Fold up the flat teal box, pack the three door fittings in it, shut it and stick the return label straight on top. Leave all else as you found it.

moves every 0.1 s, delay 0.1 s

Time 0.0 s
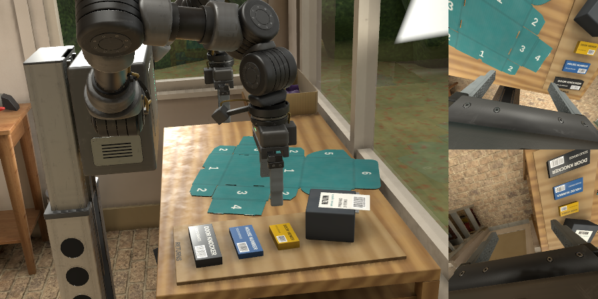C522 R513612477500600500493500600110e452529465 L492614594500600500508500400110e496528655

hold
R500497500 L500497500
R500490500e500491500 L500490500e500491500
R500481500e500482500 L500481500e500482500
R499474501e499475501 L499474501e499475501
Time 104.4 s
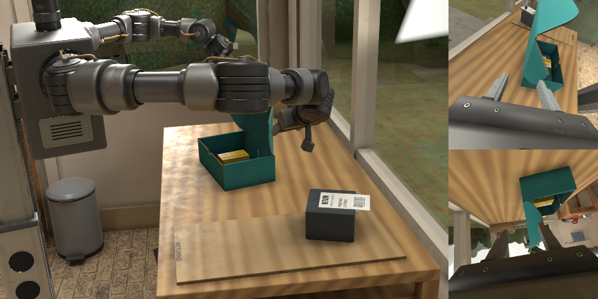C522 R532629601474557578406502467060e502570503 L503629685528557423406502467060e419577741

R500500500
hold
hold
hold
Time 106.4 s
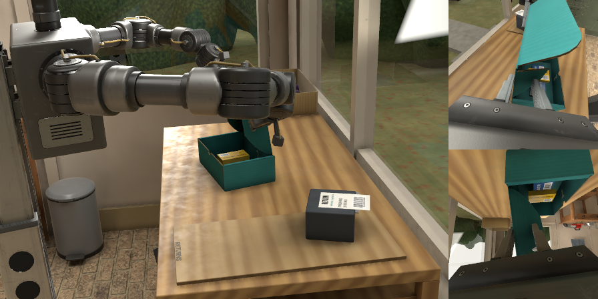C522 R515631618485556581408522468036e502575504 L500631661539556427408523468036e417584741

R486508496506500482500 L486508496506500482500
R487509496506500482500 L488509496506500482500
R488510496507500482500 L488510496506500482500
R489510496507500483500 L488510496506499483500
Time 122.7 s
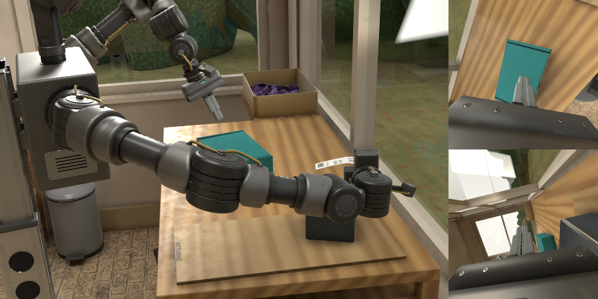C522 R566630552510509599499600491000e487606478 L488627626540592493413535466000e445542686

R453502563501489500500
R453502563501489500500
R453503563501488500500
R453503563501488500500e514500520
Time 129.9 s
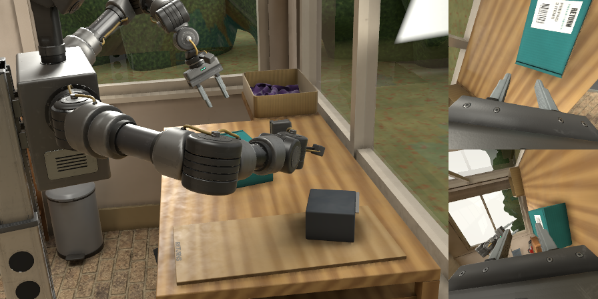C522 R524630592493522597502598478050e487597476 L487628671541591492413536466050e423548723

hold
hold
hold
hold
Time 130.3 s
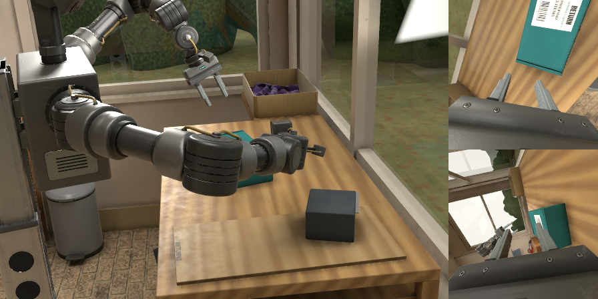C522 R525630592493522597501598478050e487597476 L487628671540591493413536466050e423548723

L499500501
L499500501
hold
hold
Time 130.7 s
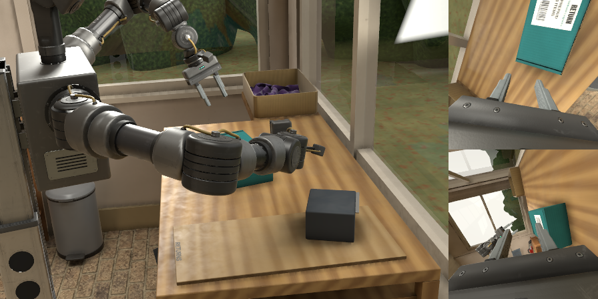C522 R525630592493522597502598478050e487597476 L486628671540591493413536466050e423548724

hold
L500499500
hold
hold
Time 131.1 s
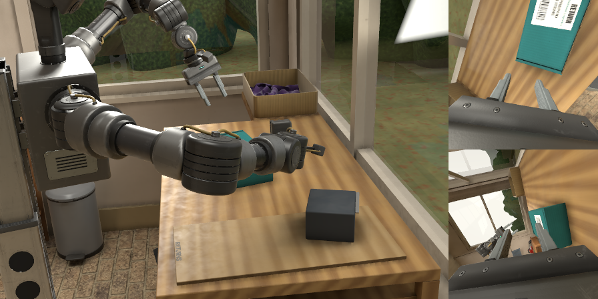C522 R525630592493522597502598478050e487597476 L486628672540591493413536466050e423548724

hold
hold
hold
hold
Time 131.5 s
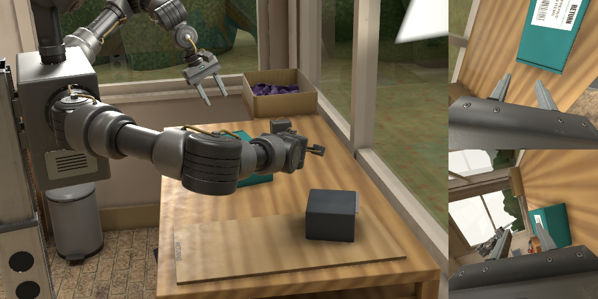C522 R525630592493522597502598478050e487597476 L486627672540591493413536466050e423548724

hold
hold
hold
hold
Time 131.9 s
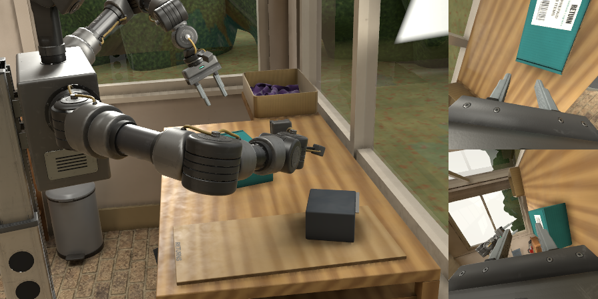C522 R525630592493522597502598478050e487597476 L486627672540591493413536466050e423548724

done
